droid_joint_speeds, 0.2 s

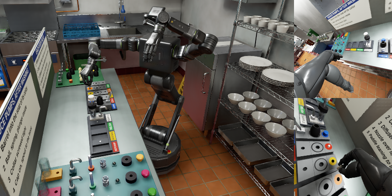R joints 87 67 -82 114 62 -69 51, 490 -298 997, -1 0 -100, 100 0 -1, 2, tips 14 38 125, 25 55 126, 6 53 125, -10 43 57, -22 42 51. L joints 129 43 -83 103 92 -97 60, 438 165 1274, 0 0 -100, -100 0 0, 96, tips 15 12 123, 21 -106 124, 4 -106 125, -13 -107 122, -28 -104 102. Torso joints 305. Base. Camera 1510 761 1705, -75 -43 -50, -50 86 2

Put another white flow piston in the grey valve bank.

[0.05, -0.37, -0.18, -0.27, -0.12, 0.06, 0.16, 0.99, 0.000, 0.000, 0.000, 0.000, 0.000, 0.000, 0.000, 0.000, 0.000, 0.000, 0.000, 0.000, 0.000, 0.000, 0.000, 0.01, -0.01, 0.00, -0.01, 0.00, -0.01, 0.00, 0.00, 0.000, 0.000, 0.000, 0.000, 0.000, 0.000, 0.000, 0.000, 0.000, 0.000, 0.000, 0.000, 0.000, 0.000, 0.000, -0.003, 0.000, 0.000, 0.00]
